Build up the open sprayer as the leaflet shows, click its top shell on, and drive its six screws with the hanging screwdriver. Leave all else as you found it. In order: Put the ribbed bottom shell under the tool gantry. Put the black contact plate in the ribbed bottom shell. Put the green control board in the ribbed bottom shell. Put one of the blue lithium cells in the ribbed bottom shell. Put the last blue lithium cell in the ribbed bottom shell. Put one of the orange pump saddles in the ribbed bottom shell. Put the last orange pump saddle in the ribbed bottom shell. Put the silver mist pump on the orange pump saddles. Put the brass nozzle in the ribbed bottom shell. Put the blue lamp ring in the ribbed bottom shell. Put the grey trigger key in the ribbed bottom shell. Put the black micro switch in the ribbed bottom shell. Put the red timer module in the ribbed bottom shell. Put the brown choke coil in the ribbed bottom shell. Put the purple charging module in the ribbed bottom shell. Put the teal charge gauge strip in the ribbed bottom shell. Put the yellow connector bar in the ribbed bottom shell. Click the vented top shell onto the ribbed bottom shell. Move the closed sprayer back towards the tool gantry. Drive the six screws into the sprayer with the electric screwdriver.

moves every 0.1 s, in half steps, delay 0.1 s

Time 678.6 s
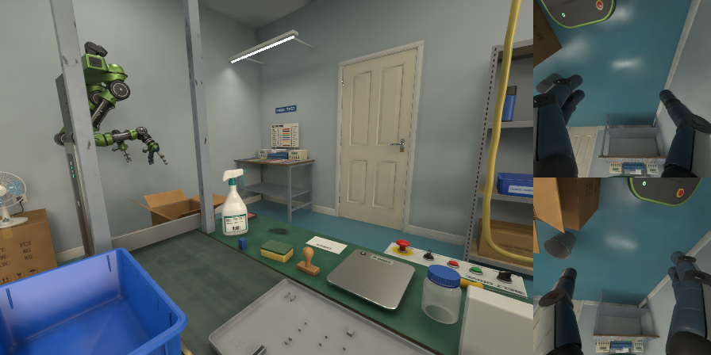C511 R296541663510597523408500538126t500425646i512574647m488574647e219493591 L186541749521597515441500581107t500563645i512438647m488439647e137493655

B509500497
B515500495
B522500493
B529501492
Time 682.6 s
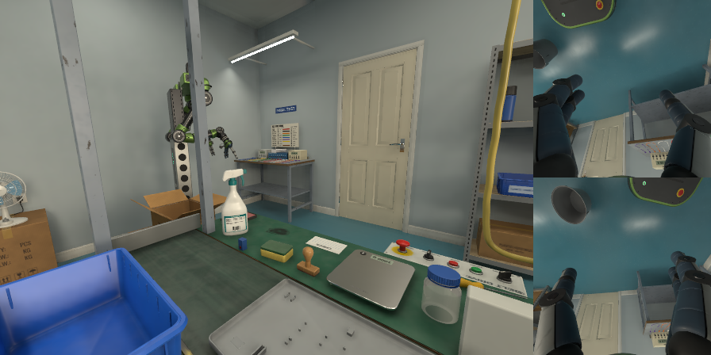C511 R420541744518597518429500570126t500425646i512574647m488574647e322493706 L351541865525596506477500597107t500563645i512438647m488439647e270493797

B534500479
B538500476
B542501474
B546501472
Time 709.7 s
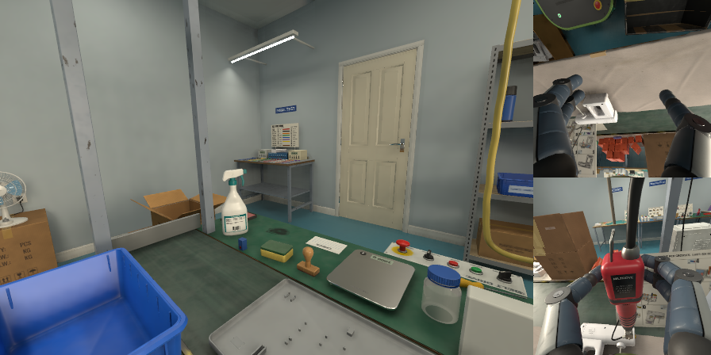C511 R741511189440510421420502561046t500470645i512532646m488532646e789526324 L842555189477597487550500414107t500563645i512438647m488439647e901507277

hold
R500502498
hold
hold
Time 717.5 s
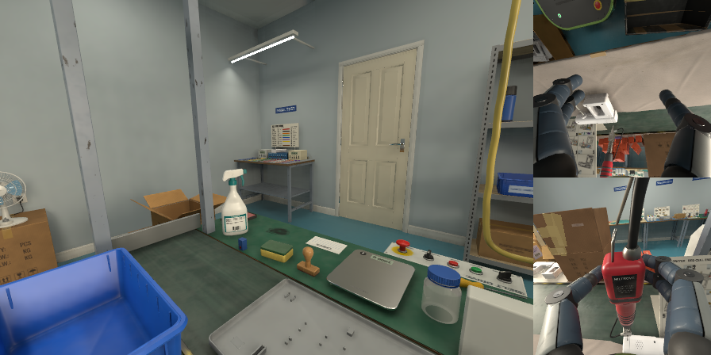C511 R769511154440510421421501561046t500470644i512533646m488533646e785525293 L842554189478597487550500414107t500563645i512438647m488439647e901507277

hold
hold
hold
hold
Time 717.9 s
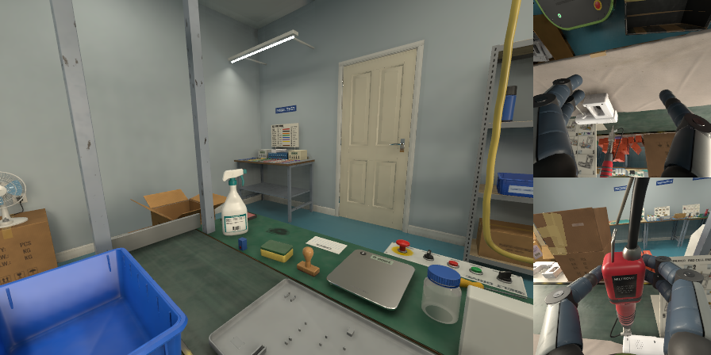C511 R769511154440510421421500561046t500470644i512533646m488533646e785525293 L842555189477597487550500414107t500563645i512438647m488439647e901507277

hold
hold
hold
hold
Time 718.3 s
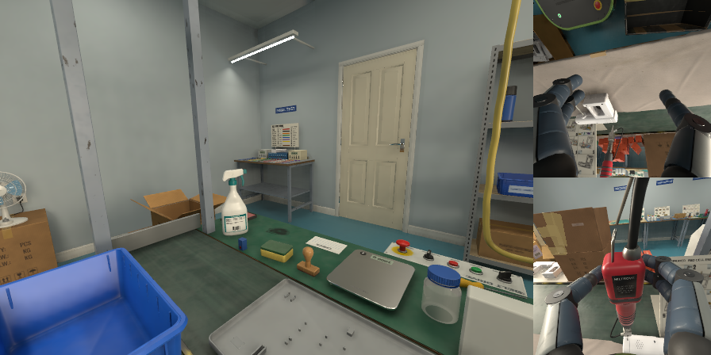C511 R769511154440510421421500561046t500470644i512533646m488533646e785525293 L842555189477597487550500414107t500563645i512438647m488439647e901507277

hold
R504510500
R504518502
R504526502
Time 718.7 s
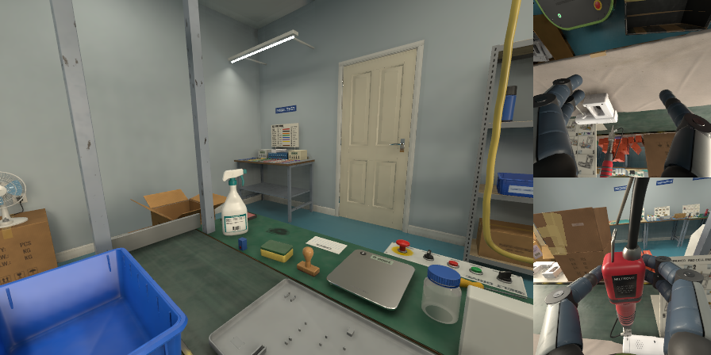C511 R769512154440510421421500561046t500470644i512533646m488533646e785525293 L842555189477597487550500414107t500563645i512438647m488439647e901507277

R504528500
R504528498
R502524498
R502518498
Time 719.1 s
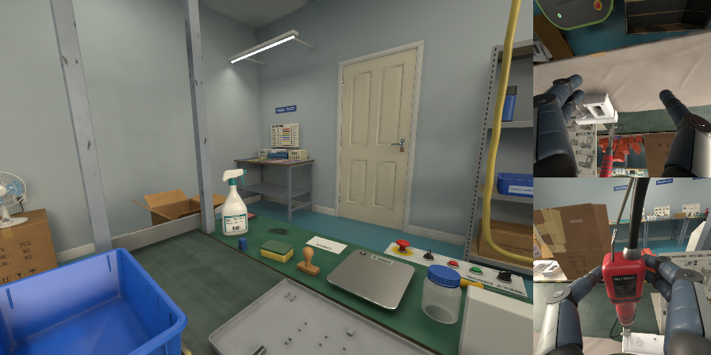C511 R769516154440510421421501561046t500470644i512533646m488533646e785526294 L842554189478597487550500414107t500563645i512438647m488439647e901507277

hold
hold
hold
hold
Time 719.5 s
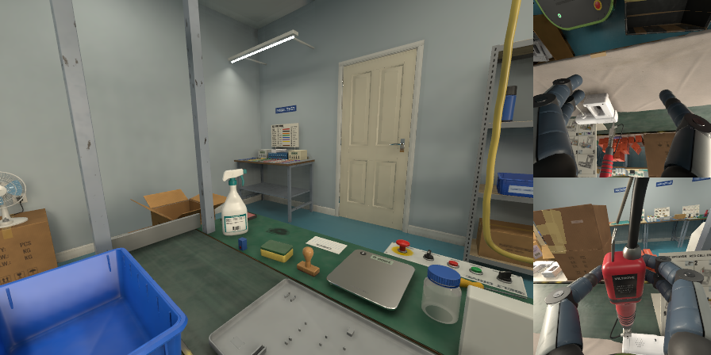C511 R769516155440509421421501561046t500470644i512533646m488533646e785526294 L842554189477597487550500414107t500563645i512438647m488439647e901507277

hold
hold
hold
hold
hold
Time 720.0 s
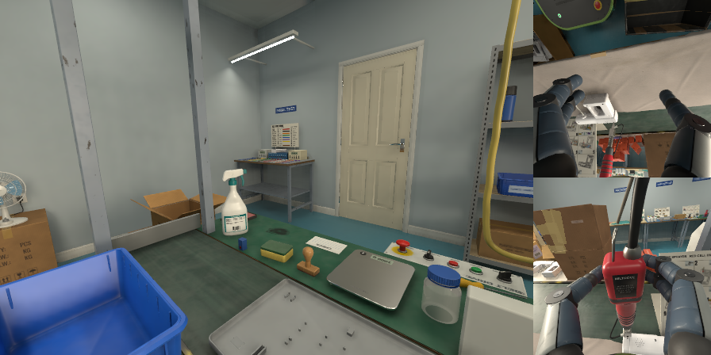C511 R769516155440509421421501561046t500471644i512534646m488533647e785526294 L842554189477597487550500414107t500563645i512438647m488439647e901507277

hold
R502496498
R504478502
R516470520
R528470539
R533486550
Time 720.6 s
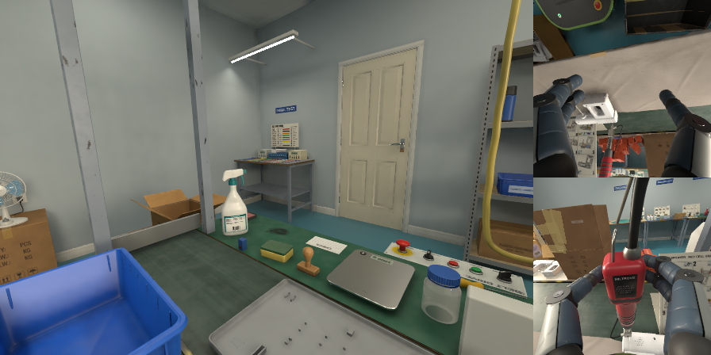C511 R771513156440511421421500561046t500471644i512534646m488533647e785526296 L842555188478597487550500414107t500563645i512438647m488439647e901507277

R527498545
R517504528
R509502513
hold
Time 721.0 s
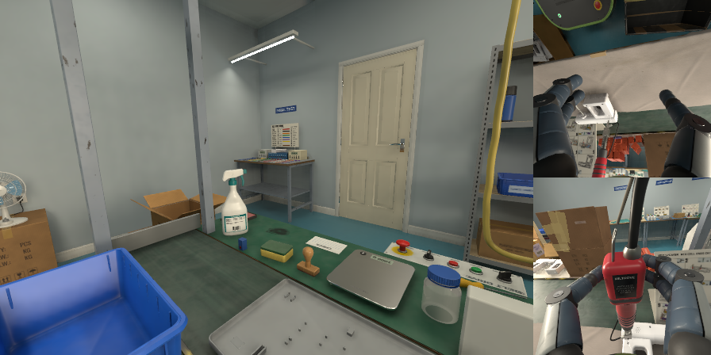C511 R775512163440511421421500561046t500471644i512534646m488533647e785527301 L842554189477597487550500414107t500563645i512438647m488439647e901507277

hold
hold
hold
hold
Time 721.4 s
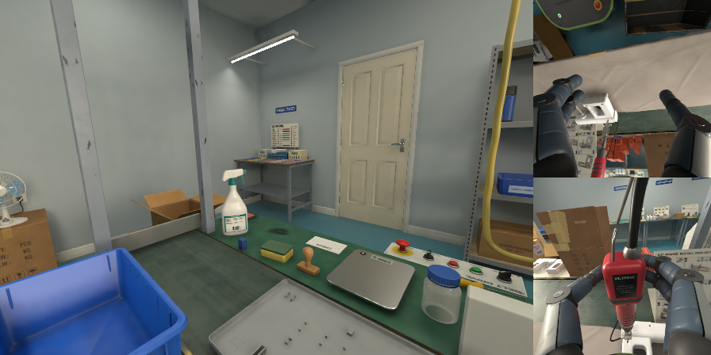C511 R775512163440511421421500561046t500471644i512534646m488533647e785527301 L842555189478597487550500414107t500563645i512438647m488439647e901507277

hold
hold
hold
hold
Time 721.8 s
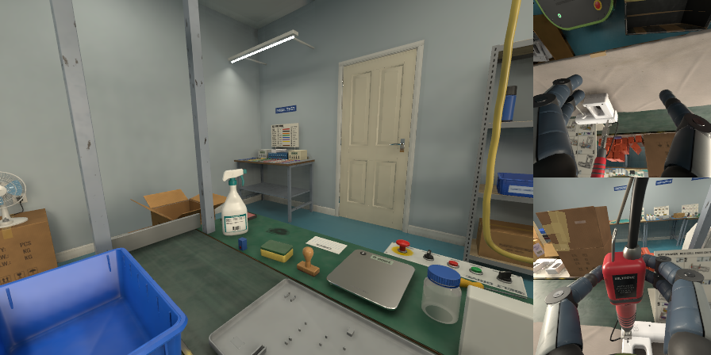C511 R775512163440511421421500561046t500471644i512534646m488533647e785527301 L842555189478597487550500414107t500563645i512438647m488439647e901507277

hold
hold
hold
hold
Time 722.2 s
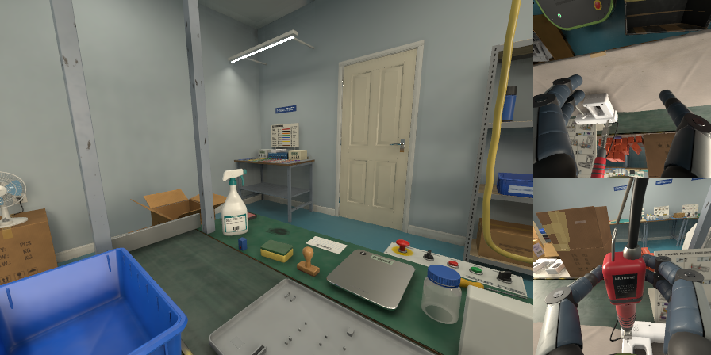C511 R775512163440511421421500561046t500471644i512534646m488533647e785527301 L842555189478597487550500414107t500563645i512438647m488439647e901507277

hold
hold
hold
hold
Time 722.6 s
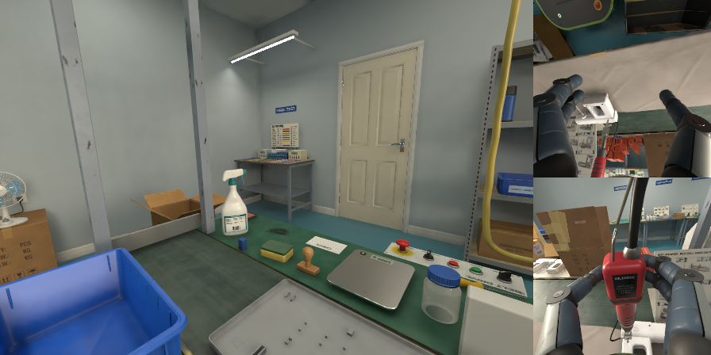C511 R775512163440511421421500561046t500471644i512534646m488533647e785527301 L842555189478597487550500414107t500563645i512438647m488439647e901507277

R502506498
R502512498
R502518498
R504520498
R504522498
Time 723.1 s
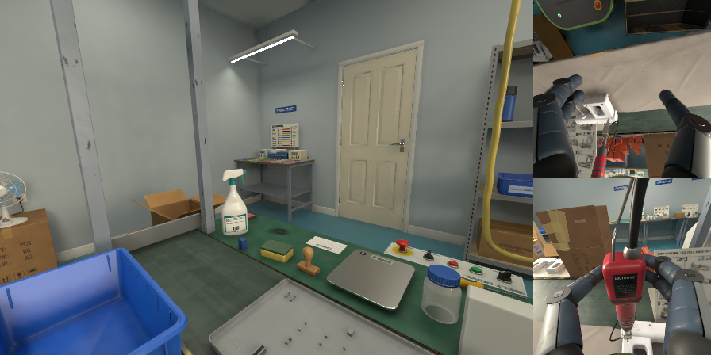C511 R775514163440511421421500561046t500471644i512534646m488533647e785527302 L842555189478597487550500414107t500563645i512438647m488439647e901507277

R504524498
R502524498
R502522498
hold
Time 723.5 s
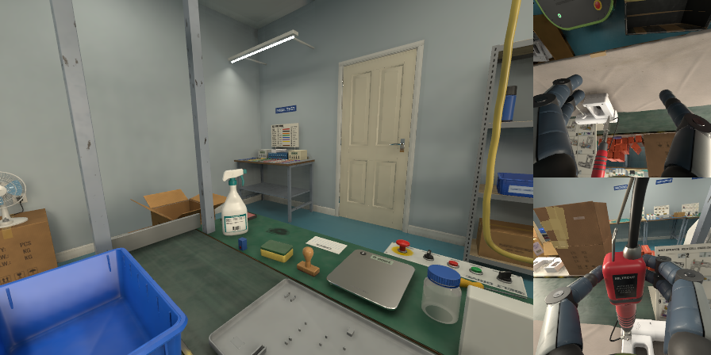C511 R775517163440510421421501561046t500471644i512534646m488533647e785527302 L842555189478597487550500414107t500563645i512438647m488439647e901507277

R502516500
hold
hold
hold
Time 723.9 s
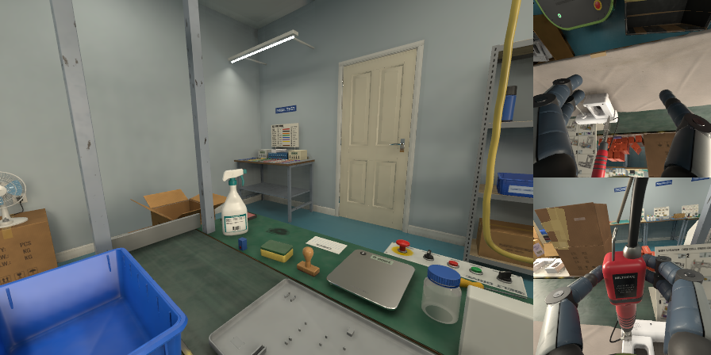C511 R775517163440509421420501561046t500471644i512534646m488533647e785527302 L842554189477597487550500414107t500563645i512438647m488439647e901507277

hold
Rt500524492i500474493m500475493
hold
hold
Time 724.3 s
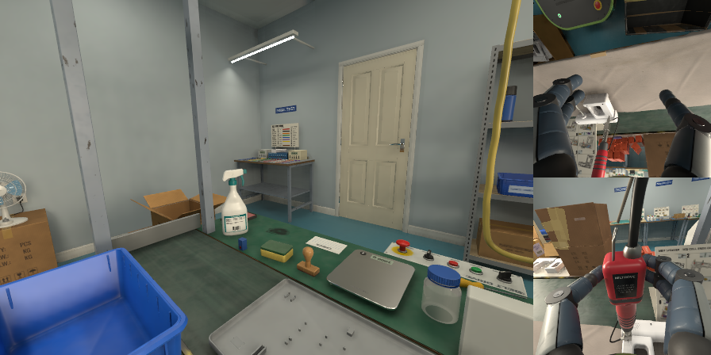C511 R775517163440509421420501561046t500471644i512534646m488533647e785527302 L842554189477597487550500414107t500563645i512438647m488439647e901507277

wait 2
R500498498
R502478500
R511462507
R524450519
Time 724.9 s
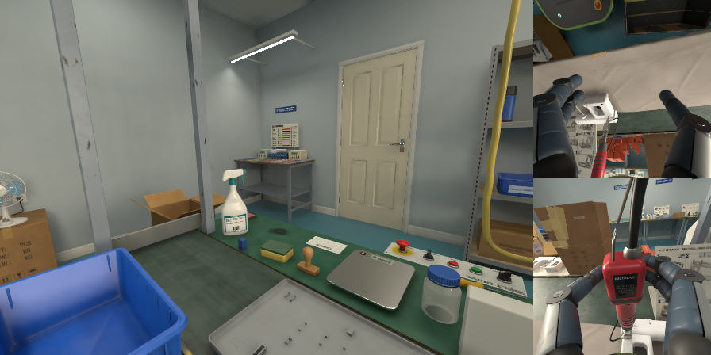C511 R775516163440511421421500561046t500471644i512534646m488533647e785527302 L842555189478597487550500414107t500563645i512438647m488439647e901507277

R540464535
R551480546
R557494553
R557498551
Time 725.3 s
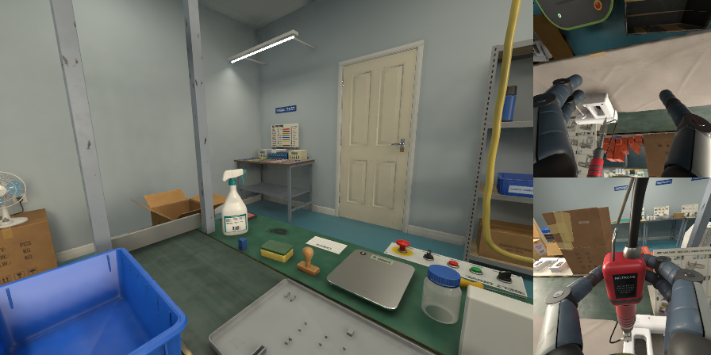C511 R782510169440511421420500561046t500471644i512534647m488533646e785527305 L842555189477597487550500414107t500563645i512438647m488439647e901507277

R548504543
R539508532
R524508519
hold
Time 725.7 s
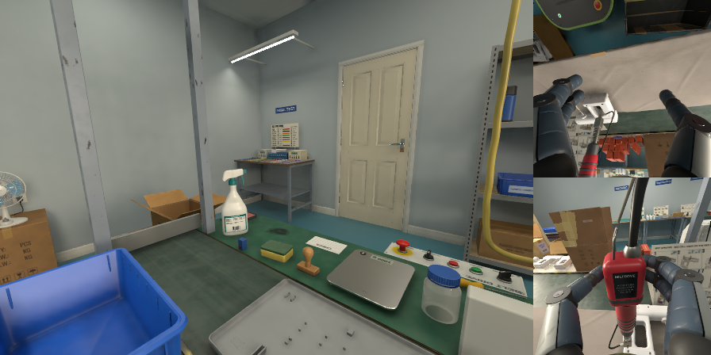C511 R789511176440511421421501561046t500471644i512534647m488533646e784527311 L842554189478597487550500414107t500563645i512438647m488439647e901507277

hold
R506500501
hold
hold
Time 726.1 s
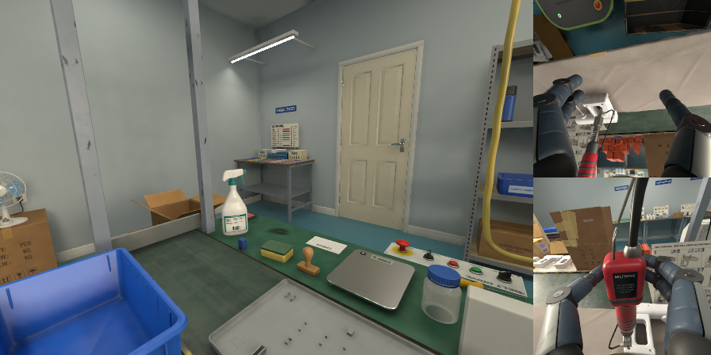C511 R790511177440511421421501561046t500471644i512534647m488533646e784527311 L842555189478597487550500414107t500563645i512438647m488439647e901507277

R504500500
hold
hold
hold
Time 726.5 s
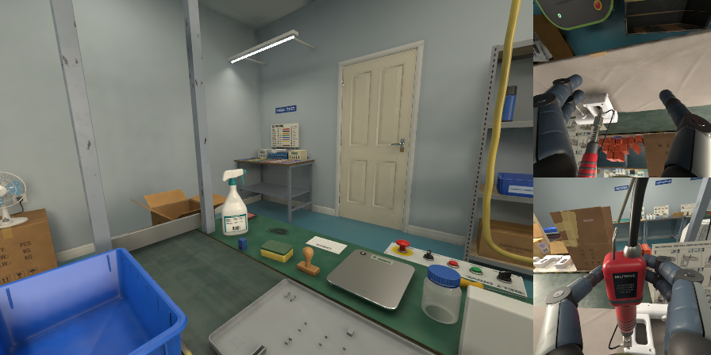C511 R790511177440511421421501561046t500471644i512534647m488533646e784527311 L842555189478597487550500414107t500563645i512438647m488439647e901507277

hold
hold
hold
hold
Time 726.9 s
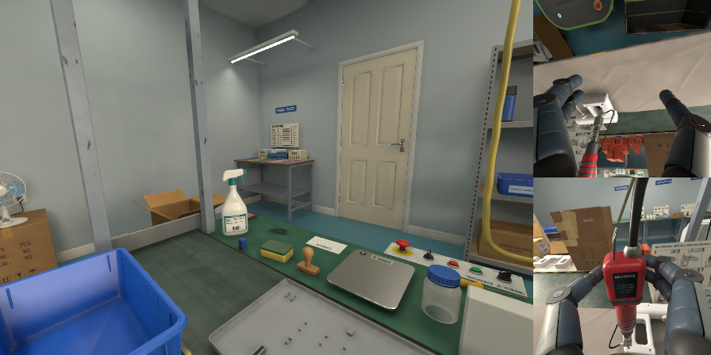C511 R790511177440511421421501561046t500471644i512534647m488533646e784527311 L842555189478597487550500414107t500563645i512438647m488439647e901507277

R500504500
R498510500
R496514500502500504500
R498516500
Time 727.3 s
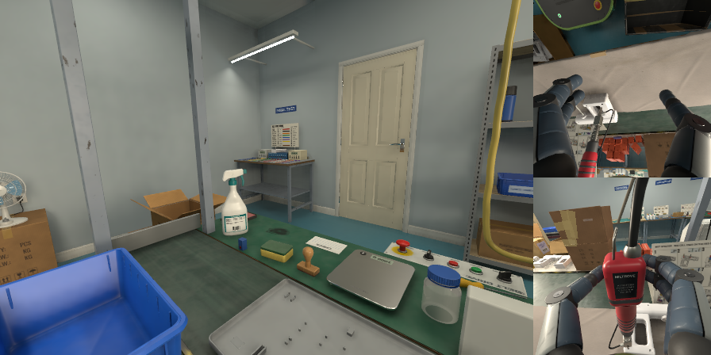C511 R789512177440511421421501561046t500471644i512534647m488533646e784527311 L842555189478597487550500414107t500563645i512438647m488439647e901507277

R500520500
R504524500
R504526500
R506522501
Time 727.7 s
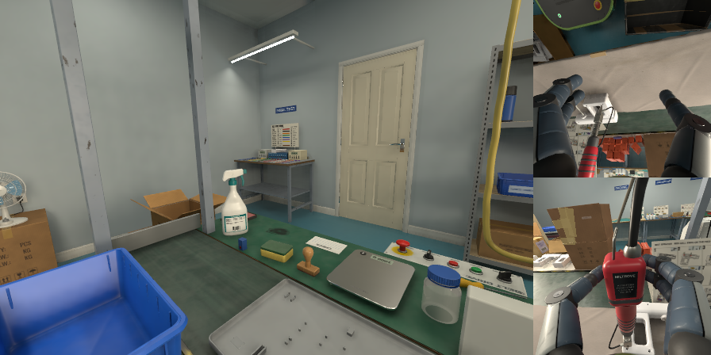C511 R789515176440511421421500561046t500471644i512534647m488533646e783527312 L842555189478597487550500414107t500563645i512438647m488439647e901507277

R504516500
hold
hold
hold
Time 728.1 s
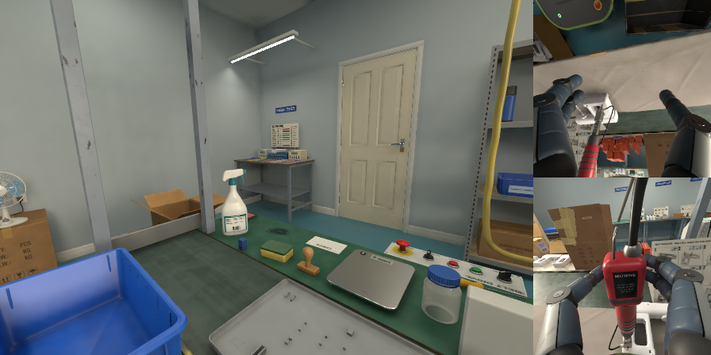C511 R789516177440510421420500561046t500471644i512534647m488533646e783527312 L842554189477597487550500414107t500563645i512438647m488439647e901507277

hold
hold
hold
hold
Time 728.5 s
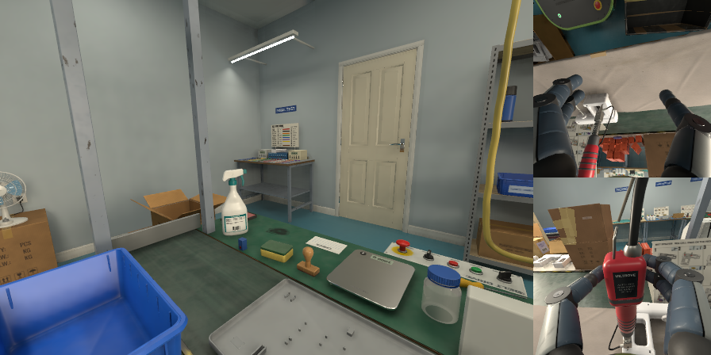C511 R789516177440510421420500560046t500471644i512534647m488533646e783527312 L842555189478597487550500414107t500563645i512438647m488439647e901507277

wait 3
R504494500
R502476502
R489464513
R473460527
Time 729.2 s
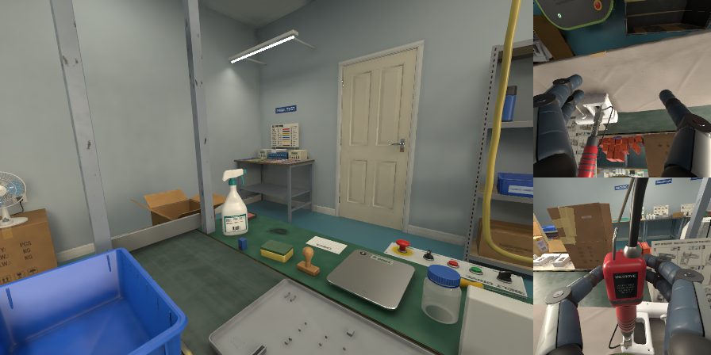C511 R788514177440511421420500561046t500471644i512534647m488533646e783527312 L842555189478597487550500414107t500563645i512438647m488439647e901507277

R457476544
R450486549
R455498545
R464504536
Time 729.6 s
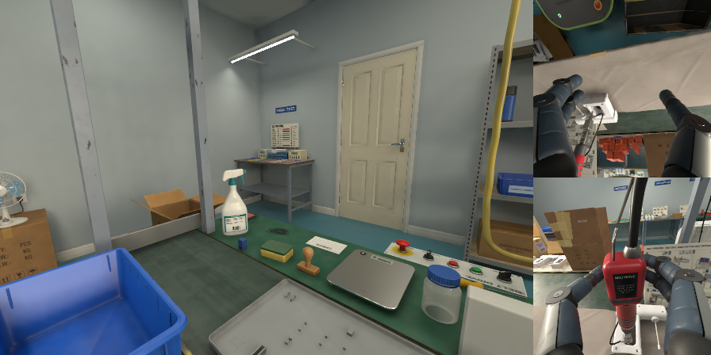C511 R781510183440511421420500560046t500471644i512534647m488533647e782526318 L842554189477597487550500414107t500563645i512438647m488439647e901507277

R479504522t500523493i500473492
hold
hold
hold
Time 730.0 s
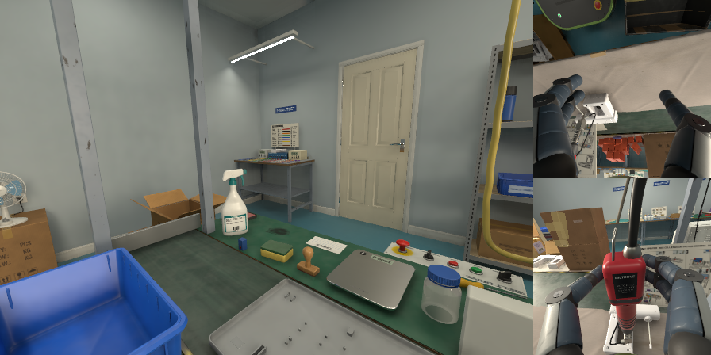C511 R778511187440511421420499560046t500471644i512534647m488533646e781526324 L842555189477597487550500414107t500563645i512438647m488439647e901507277

hold
hold
hold
hold
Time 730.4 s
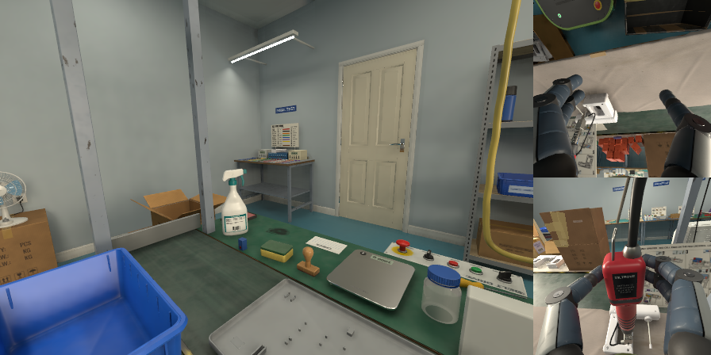C511 R778511187440511421420499561046t500471644i512534647m488533646e781526324 L842555189478597487550500414107t500563645i512438647m488439647e901507277

hold
hold
hold
hold
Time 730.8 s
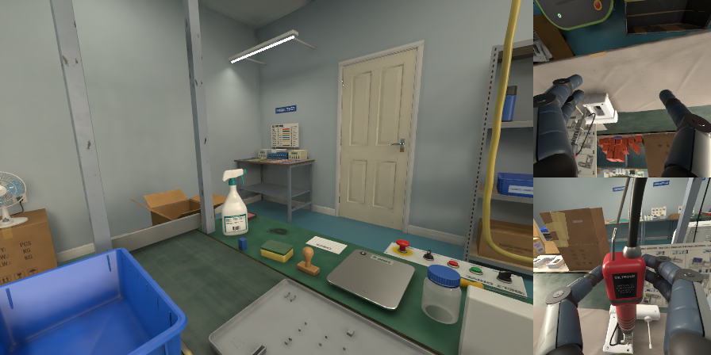C511 R778511187440511421420500561046t500471644i512534647m488533646e781526324 L842555189477597487550500414107t500563645i512438647m488439647e901507277

hold
hold
hold
hold
